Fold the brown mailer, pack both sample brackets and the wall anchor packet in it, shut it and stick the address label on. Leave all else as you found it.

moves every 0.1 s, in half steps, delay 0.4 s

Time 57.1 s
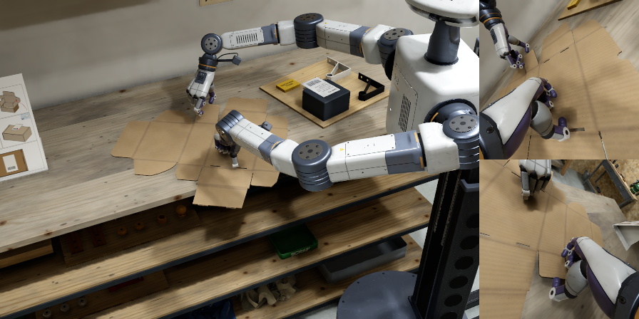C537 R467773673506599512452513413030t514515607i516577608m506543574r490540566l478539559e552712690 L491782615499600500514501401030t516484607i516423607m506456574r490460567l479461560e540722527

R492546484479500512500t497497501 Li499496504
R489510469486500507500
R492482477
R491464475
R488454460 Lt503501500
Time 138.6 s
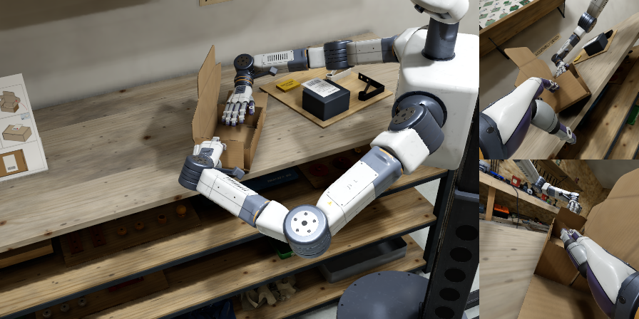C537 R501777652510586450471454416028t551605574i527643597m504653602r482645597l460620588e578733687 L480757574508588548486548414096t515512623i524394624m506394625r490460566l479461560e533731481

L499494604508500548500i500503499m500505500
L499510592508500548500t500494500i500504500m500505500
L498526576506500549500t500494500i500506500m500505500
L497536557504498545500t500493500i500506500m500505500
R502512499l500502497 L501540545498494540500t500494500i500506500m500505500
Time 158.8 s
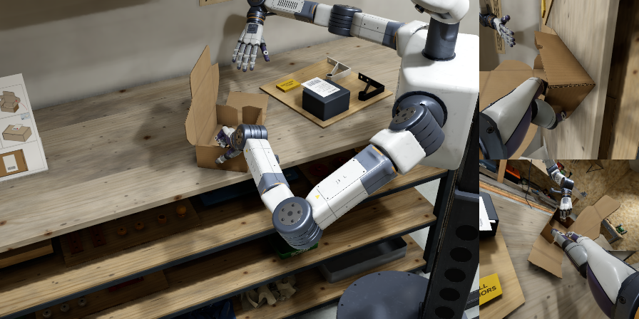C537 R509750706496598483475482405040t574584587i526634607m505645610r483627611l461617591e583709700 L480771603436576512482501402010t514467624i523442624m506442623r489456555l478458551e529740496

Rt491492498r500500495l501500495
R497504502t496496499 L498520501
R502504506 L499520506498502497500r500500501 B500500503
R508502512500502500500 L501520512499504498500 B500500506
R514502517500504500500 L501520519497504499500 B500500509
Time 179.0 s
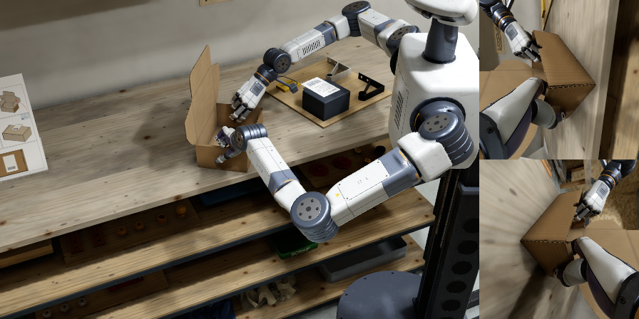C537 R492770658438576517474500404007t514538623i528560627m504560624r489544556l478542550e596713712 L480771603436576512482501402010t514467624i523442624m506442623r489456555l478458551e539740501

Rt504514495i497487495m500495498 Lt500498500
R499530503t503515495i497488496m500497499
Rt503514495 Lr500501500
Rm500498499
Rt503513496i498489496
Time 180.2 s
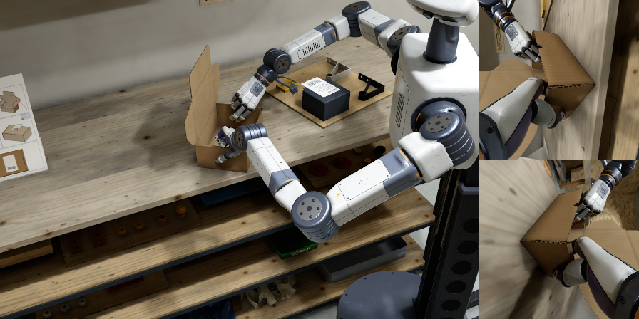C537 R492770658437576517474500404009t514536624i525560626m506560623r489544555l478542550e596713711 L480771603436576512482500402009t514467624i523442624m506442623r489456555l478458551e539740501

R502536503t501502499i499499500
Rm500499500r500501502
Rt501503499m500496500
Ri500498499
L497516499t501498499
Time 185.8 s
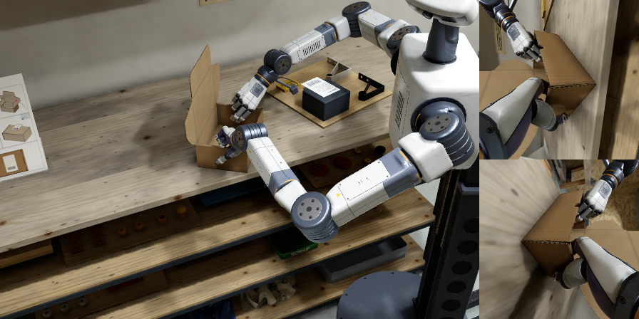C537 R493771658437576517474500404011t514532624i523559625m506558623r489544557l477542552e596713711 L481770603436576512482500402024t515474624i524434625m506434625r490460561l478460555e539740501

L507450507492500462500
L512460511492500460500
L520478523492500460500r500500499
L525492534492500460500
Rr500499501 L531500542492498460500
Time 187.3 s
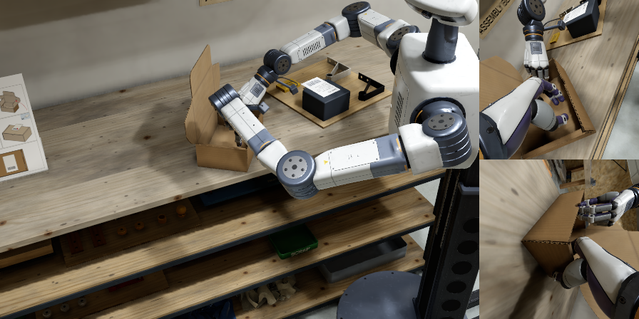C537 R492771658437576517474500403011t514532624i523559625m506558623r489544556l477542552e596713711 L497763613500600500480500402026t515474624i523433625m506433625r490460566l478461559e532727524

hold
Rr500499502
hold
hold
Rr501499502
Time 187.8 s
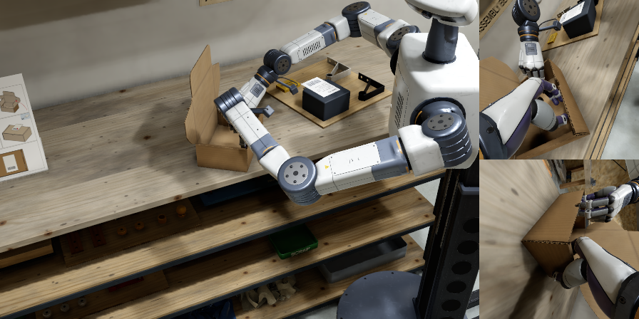C537 R492771658437576517474500403011t514532624i523559625m506558623r489544556l477542552e596713711 L500764613500600500480500402026t515474624i523433625m506433625r490460566l478461559e532729521

hold
L498502504
hold
Rr500500502
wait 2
L501502502
L503502501e497494495
L503502501
hold
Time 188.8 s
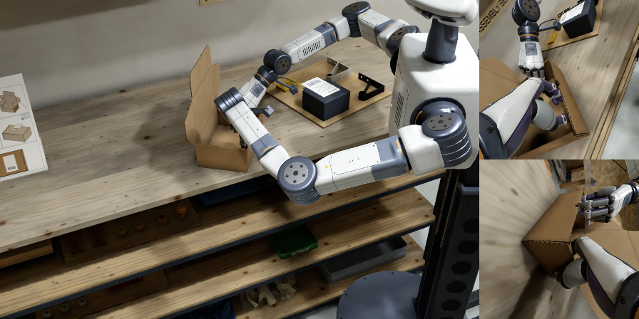C537 R492771658437576517474500403011t514532624i523559625m506558623r490544556l477542552e596713711 L500764613500600500480500402026t515474624i523433625m506433625r490460566l478461559e532729521

Li501499500
Rr499499502
hold
Li501500501m500500501
L503502501
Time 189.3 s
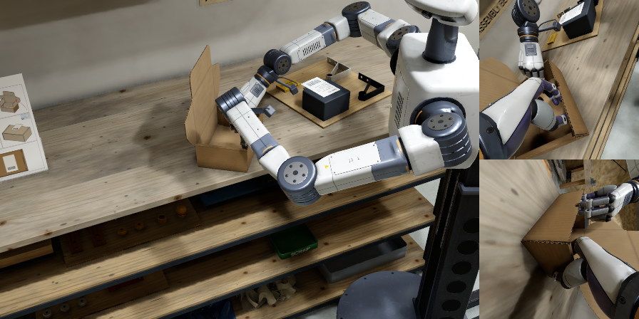C537 R492771658437576517474500403011t514532624i523559625m506558623r490544556l477542552e596713711 L500763613500600500480500402026t515474624i523433625m506433625r490460566l478461559e532728520

hold
Rr501500502
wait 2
R501522504 Li500501499
R501524504 Li500502499
R501528504
R502532503
R502536503
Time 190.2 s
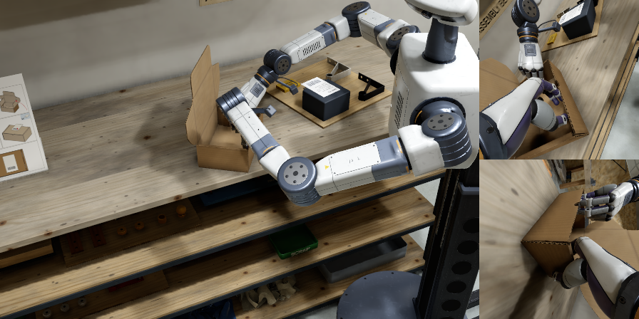C537 R492771658437576517474500403011t514532624i523559625m506558623r489544556l477542552e596713711 L501763613500600500480500402027t515474624i524432626m506433626r490460566l478461559e532728520

R502538503
hold
hold
R499522503501500497500t501494500i500507501m500507501r501499504l501499501 L492500506
R498508501500500500500t501490500i500510500m500510501r501498508l501499503 L486492507499498498500
R498500501t501492500m500510501r501497511l501498505 L481458508
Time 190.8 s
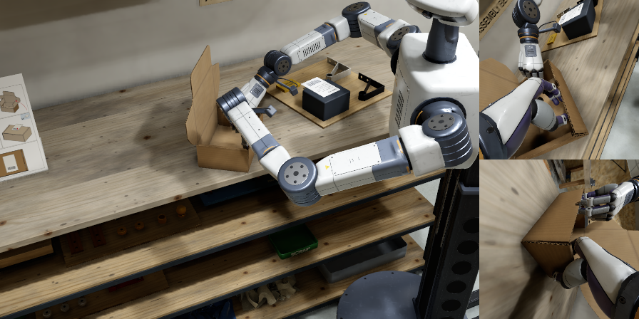C537 R492771658437576517474500403011t514532624i523559625m506558623r489544556l477542552e596714711 L501763612500600500480500402026t515474624i524432625m506433626r490460566l478461559e532728520

R498492501t501496500m500506501r500498509l501499503 L482426502500498500500
R500472500501500497500r500498511l500500503 L503420491501498502500i500499500
R504448499498500494500i501501501r500500509l501500502 L527434472500496500500
R509426499496500483500r500500501 L534458446500490500500
R511418495494502473500r500501496l501499502 L527476425500484500500
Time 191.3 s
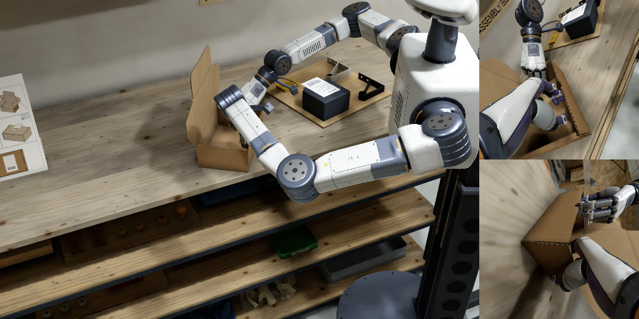C537 R492771658437575517474499403028t514524624i523568625m506567624r490541561l478540555e596713712 L499760614501600500481500402026t515474624i524434625m506433626r490460566l478461559e531726522

R513426487490508471500r500500498 L517490414500482500500
R512440478487516473500r500500498e479482497 L513496415499482498500e517504410
R512460471486526478500r500500498 L514496416499482498500
R511474466486532483500r500500498 L516494415499482498500
R513484462487534487500 L516494412500482500500
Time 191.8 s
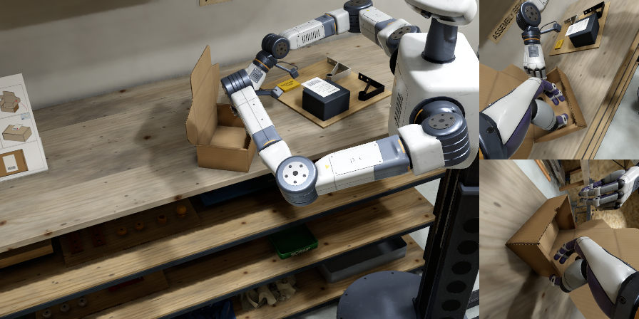C537 R494757658445582515473500404031t515523624i524570626m506569625r490540569l479540558e596710712 L504745604500600500488500401026t515474624i524433625m506433626r490460566l478461559e531722510

R512486461488536489500 L516496412500482500500
R512488461488536489500 L514494413499482498500
R512486463488536489500 L514494416501482497500
R512486463488536489500 L516494415502482499500
R512486463488536489500 L516494415500484500500
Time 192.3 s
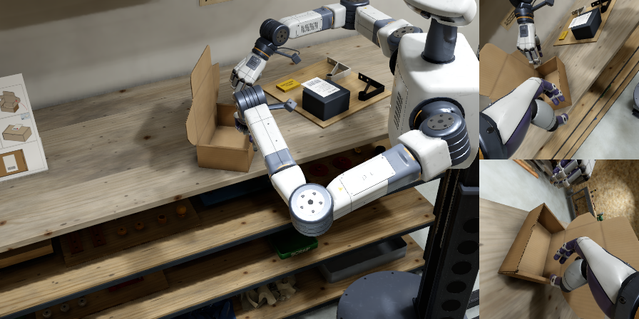C537 R498747650465593514452495412031t515523624i524570626m506569625r490540566l479539559e592707711 L507744581500600500504500400026t515474624i524433625m506433626r490460566l478461559e536724487

R513488462488536489500 L514494413499484498500
R512488463487536487500 L514494413499482498500
R512488463487536487500 L514496413499482498500
R512486463489536488500 L514494413500482500500
R513486462489534488500 L514494413500482500500e572472438
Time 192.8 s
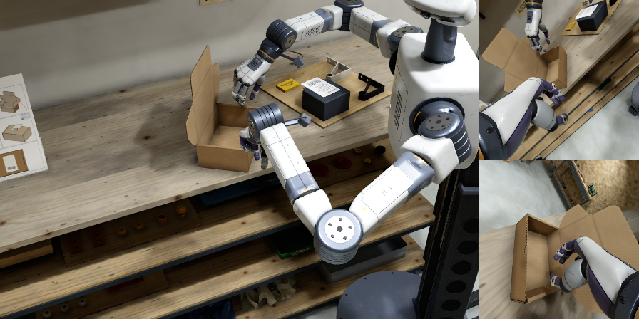C537 R502744640479597513426493433031t515523624i524570626m506569625r490540566l479539559e586708709 L511742559500600501520501402026t515474624i524433625m506433626r490460566l478461559e548724467

R513486462488536489500 L516494412500482500500
R513488465488536489500 L516494412499482498500
R512488468488532489500 L514494421499482498500
R507492478493520493500 L509496448
R503498491498508497500 L504500481500496500500
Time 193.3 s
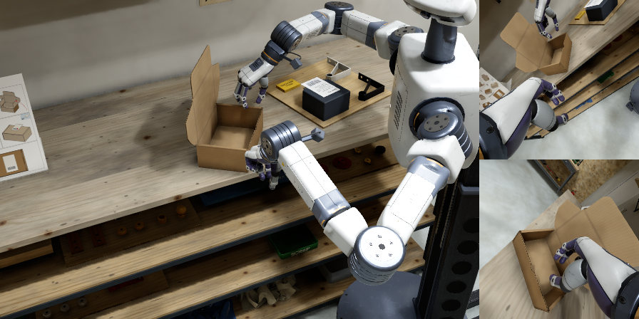C537 R505740630492599507408496461031t515523624i524570626m506569625r490540566l479539559e577709705 L515740536500600500536500407026t515474624i524433625m506433626r490460566l478461559e565719450

hold
hold
L498500501
hold
hold
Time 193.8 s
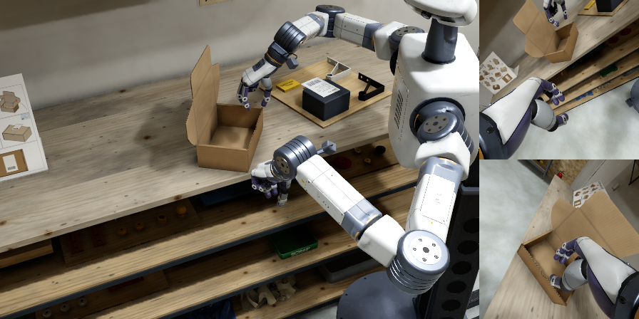C537 R508738623500600500402500482031t515523624i524570626m506569625r490540566l479539559e570709700 L518739520500600500546500411026t515474624i524433625m506433626r490460566l478461559e580713440

R503498501 L501498497
R503498501e501492502
hold
hold
hold
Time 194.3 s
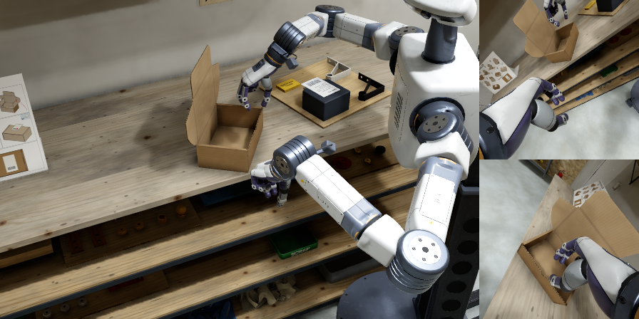C537 R508738623500600500402500482031t515523624i524570626m506569625r490540566l479539559e570709700 L517739520500600500547500411026t515474624i524433625m506433626r490460566l478461559e580713440

hold
B499499498
B495497490
B488495477
B480491463
L507498503 B473486451
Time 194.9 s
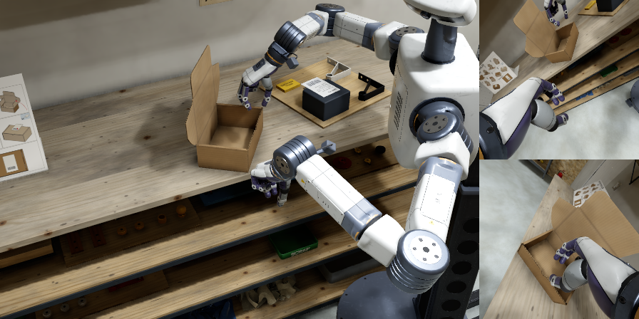C537 R508738624500600500402500482031t515523624i524570626m506569625r490540566l479539559e570708701 L517739520500600500546500411026t515474624i524433625m506433626r490460566l478461559e580713440

B467482441
B464478433
R502500499 B462474426
B462472423
B464470425
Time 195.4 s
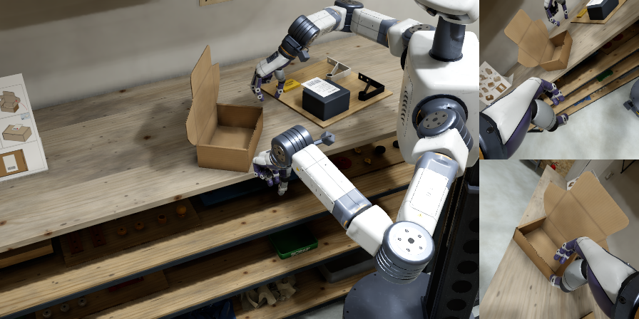C537 R522738639500600500400500492031t515523624i524570626m506569625r490540566l479539559e591708710 L520740535501600500537500407026t515474624i524433625m506433626r490460566l478461559e575713449

B466469426
B471469431
B476471438
B481476448
B486480459
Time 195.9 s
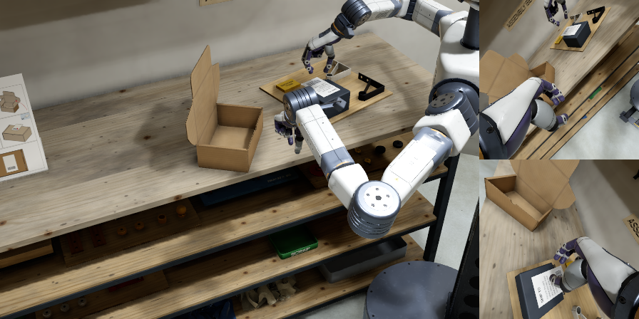C537 R565738677500600500402500519031t515523624i524570626m506569625r490540566l479539559e650708727 L536739578500600500511500401026t515474624i524433625m506433626r490460566l478461559e565713481

B491486473
B496493487
hold
hold
hold
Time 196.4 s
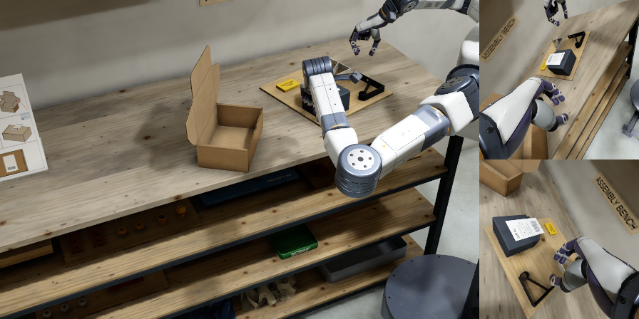C537 R604738703500600500408500539031t515523624i524570626m506569625r490540566l479539559e698708734 L555739612500600500490500401026t515474624i524433625m506433626r490460566l478461559e562713511

hold
hold
hold
hold
hold
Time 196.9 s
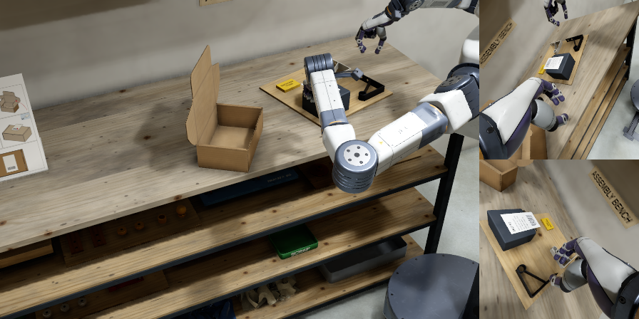C537 R608738705500600500409500541031t515523624i524570626m506569625r490540566l479539559e702708734 L556739615500600500488500401026t515474624i524433625m506433626r490460566l478461559e562713514

hold
hold
R501534502
R502568503
R505586504500498500500
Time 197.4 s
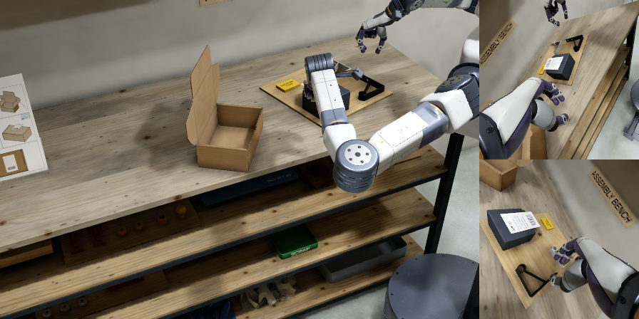C537 R608738705500600500409500541031t515523624i524570626m506569625r490540566l479539559e703708734 L557739615500600500488500401026t515474624i524433625m506433626r490460566l478461559e563713514

R505586504
R505584504
R502580503
R502566503
R501548502
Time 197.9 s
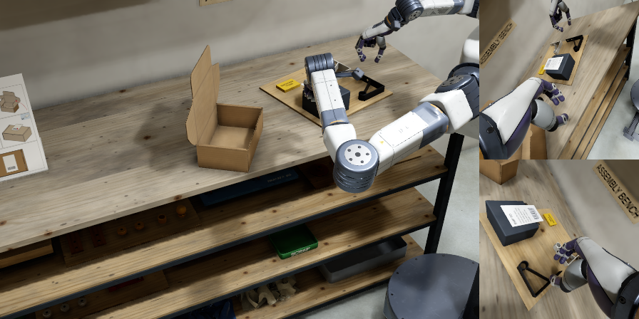C537 R609749706500600500409500541031t515523624i524570626m506569625r490540566l479539559e705713733 L557739615500600500488500401026t515474624i524433625m506433626r490460566l478461559e563713514

R500536500e503508498
R499536498e502508499
R500534500
R500534500
R500520500
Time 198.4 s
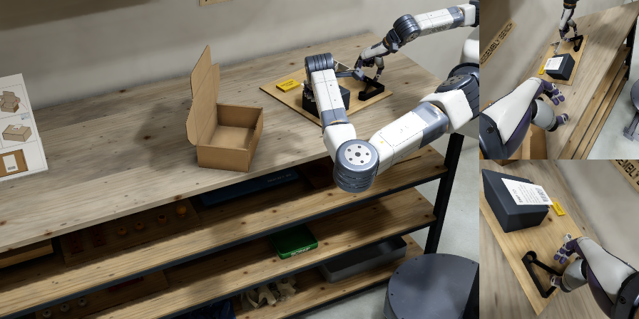C537 R609767707500600500409500541031t515523624i524570626m506569625r490540566l479539559e708720732 L557739615500600500488500401026t515474624i524433625m506433626r490460566l478461559e563713514

R500508500
hold
hold
Rt500504500i500494499m500496500
hold
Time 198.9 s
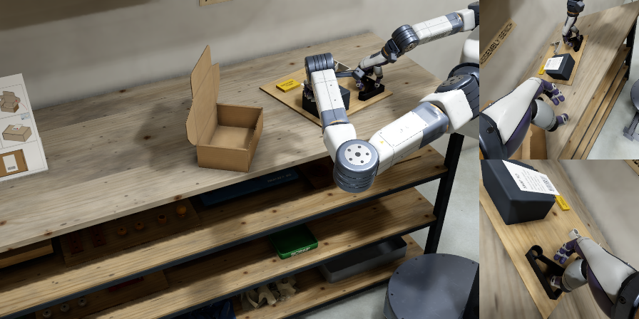C537 R609775707500600500409500541031t515523624i524570626m506569625r490540566l479539559e708722731 L557739615500600500488500401026t515474624i524433625m506433626r490460566l478461559e563713514

Rt500504500i500494500m500496500
Rt500503500i500496500m500496500
Rt500503500i500496500m500496500
Rt500503500i499495500m500496500
Rt500504500i499496500m500496500
Rt500504500i500495500m500496500
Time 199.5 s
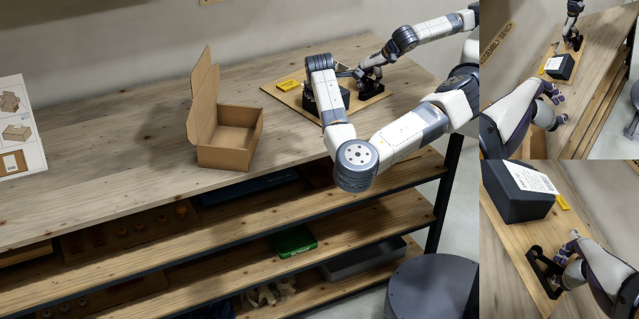C537 R609775707500600500409500541023t515527624i524564625m506566625r490540566l479539559e708722731 L557739615500600500488500401026t515474624i524433625m506433626r490460566l478461559e563713514

Rt500504500i500495500m500496500
Rt500504500i500495500m500495500
Rt500504500i500495500m500495500
Rt500504500i500500499m500495500
Rt499504500i500501499m500495500
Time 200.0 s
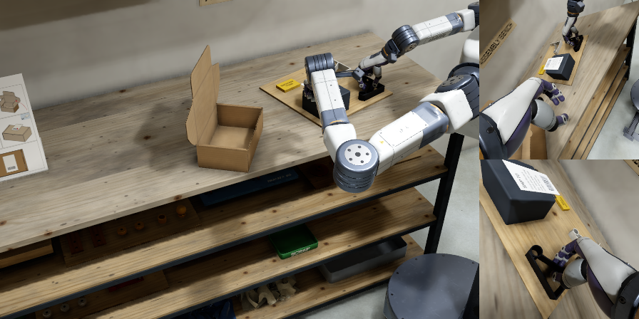C537 R609775707500600500409500541012t515532624i524558625m506559625r490540566l479539559e708722731 L557739615500600500488500401026t515474624i524433625m506433626r490460566l478461559e563713514

Rt499504500
Rt500506498i499496499m500497498r500500499
Rt502520492i497489497m499490494r500500497l500500498
Rt505532483i496483493m499484489
Rt505534481i496483492m498482489r500500497l501500497
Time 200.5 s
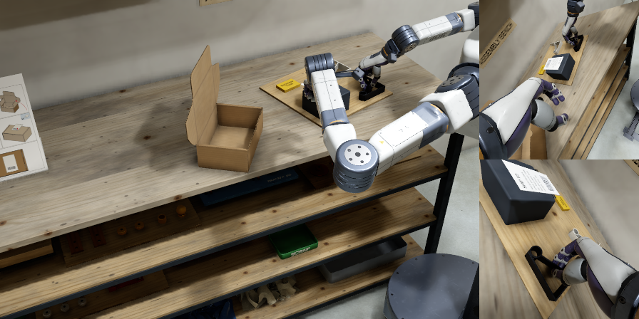C537 R609775707500600500409500541001t515537624i524554625m506553626r490540566l479539559e708722731 L557739615500600500488500401026t515474624i524433625m506433626r490460566l478461559e563713514

Rt505535481i496482492m499482489r500500497
Rt505534481r500500497l501501498
Rr500500497l500500498
Ri495483491r500500497l500500498
hold
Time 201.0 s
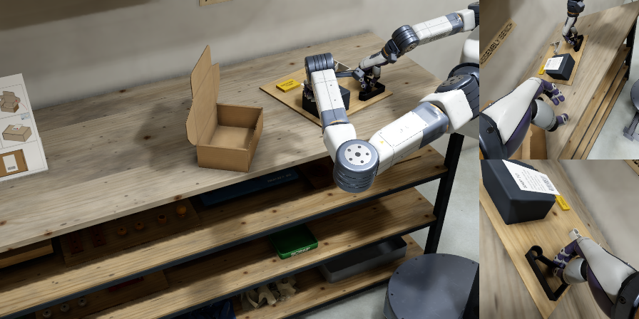C537 R609775707500600500409500541000t516540624i525552625m506552625r490540563l479539557e708722731 L557739615500600500488500401026t515474624i524433625m506433626r490460566l478461559e563713514

Rr500501497l500501498
R500492500
R500476500
R500452500i498482491r499501499l500501499
R500432500
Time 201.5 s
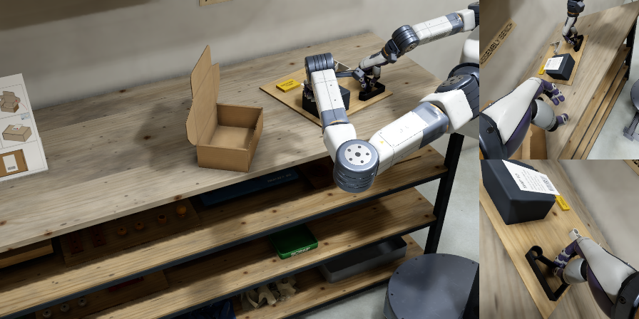C537 R609775707500600500409500541000t515540624i521552625m506552625r490540559l479539554e708722731 L557739615500600500488500401026t515474624i524433625m506433626r490460566l478461559e563713514

R500418500
R500410500t504534481r500501499l500501499
R500408500e488460508
R500408500e488460508
R500428500e489470505
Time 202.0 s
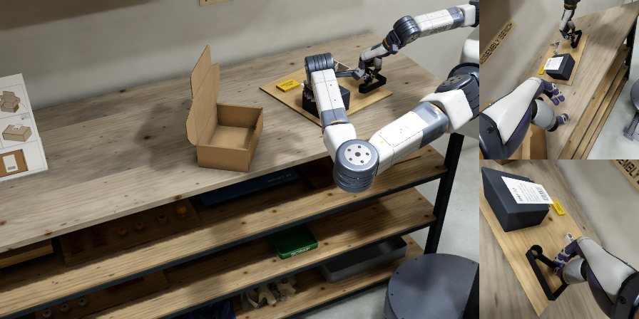C537 R609765707500600500409500541000t516540624i523552625m506551625r490541557l478541552e708719732 L557739615500600500488500401026t515474624i524433625m506433626r490460566l478461559e563713514

R499464498e495486503
hold
R500500500
hold
B500501501
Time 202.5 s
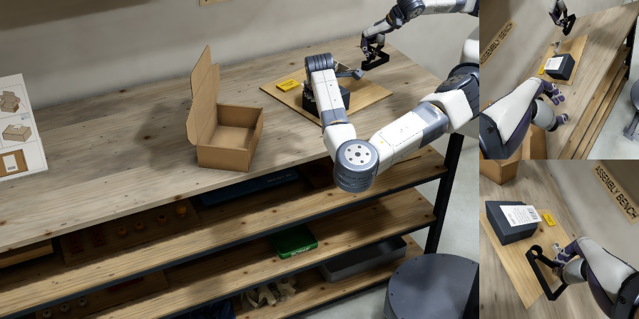C537 R609744707500600500409500541000t516540624i523552625m506551625r490542556l478542551e706711734 L557739615500600500488500401026t515474624i524433625m506433626r490460566l478461559e563713514

B503506509
B509516525
B516527542
B522536556
B527541564
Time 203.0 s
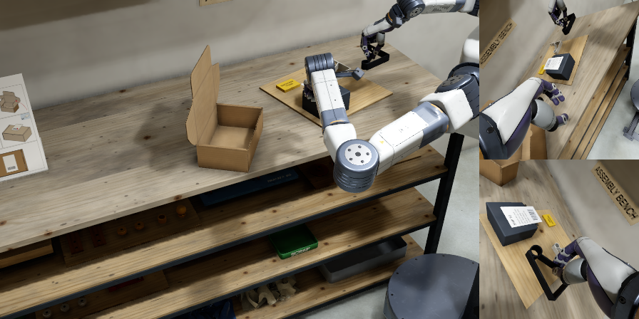C537 R609744706500600500408500540000t516540624i523552625m506551625r490542556l478542551e706710734 L557739615500600500488500401026t515474624i524433625m506433626r490460566l478461559e563713514

B531541567
B531538566
B528532558
Rm498484490r500501500 B524524546
B517515530
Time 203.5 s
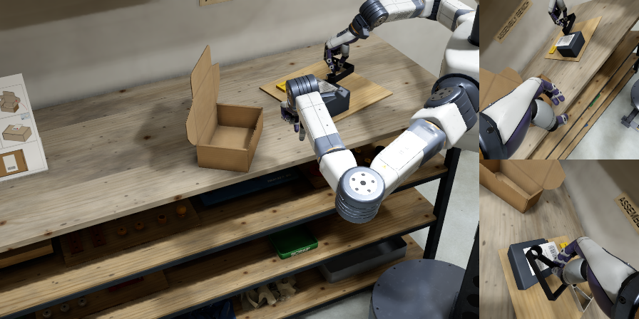C537 R571744683500600500403500523000t516540624i523552625m506551625r490542556l478542551e667710729 L536739584500600500506500400026t515474624i524433625m506433626r490460566l478461559e561713489

B507506513
hold
R509496506
hold
hold
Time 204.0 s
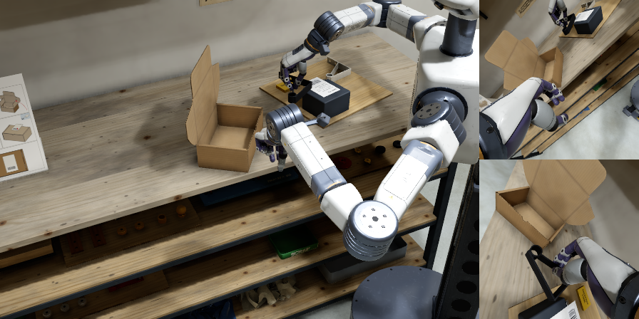C537 R538744659501600500400501506000t516540624i523552625m507551625r490543556l478542551e620710719 L521740555501600501523500403026t515474624i524433625m506433626r490460566l478461559e563713463

hold
hold
hold
hold
hold
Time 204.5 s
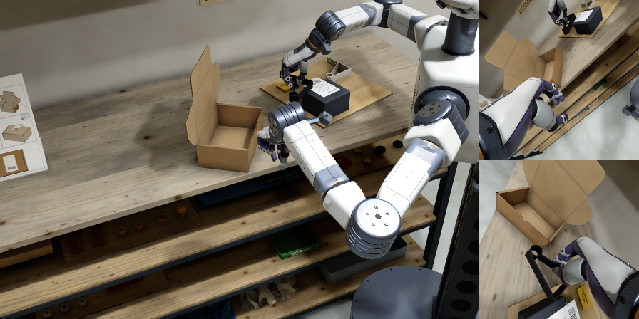C537 R539744660500600500400500506000t516540624i523552625m507551625r490543556l478542551e620710719 L522739556500600500523500403026t515474624i524433625m506433626r490460566l478461559e563713463

hold
R461502478500508500500
R421506457500514500500
R399510442500518500500
R397510443500518500500
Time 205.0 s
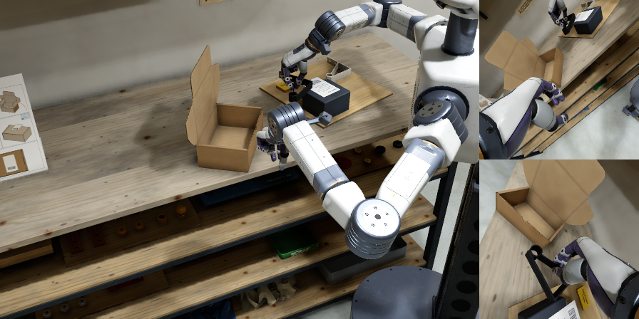C537 R539744660500600500400500506000t516540624i523552625m507551625r490543556l478542551e620710719 L522739556500600500523500403026t515474624i524433625m506433626r490460566l478461559e563713463

R403508445500518500500
R403506445500518500500e408502427
R403508445501518502500e413498421
R400510444501518502500e419494415
R403512445501518502500
